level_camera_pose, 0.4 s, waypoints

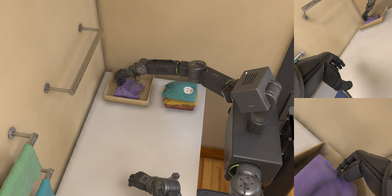R -159 1270 1240, -25 97 5, -95 -25 19, 0, tips 12 30 105, 21 39 104, 2 39 106, -10 38 102, -23 40 92. L -22 1150 565, -14 98 11, 76 18 -62, 45, tips 13 -10 104, 17 -67 105, 3 -68 105, -11 -68 102, -23 -70 92. Base. Camera 2121, 0 75 67, 100 0 0
R460817560475597505405475519000t500500500i500500500m500500500r500500500l500500500 L495788391486598511576518438045t500500500i500500500m500500500r500500500l500500500 B500500500

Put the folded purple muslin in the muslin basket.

R459821560476597505405475519000t502518493i495490496m502495497l500501500 Lt500501500
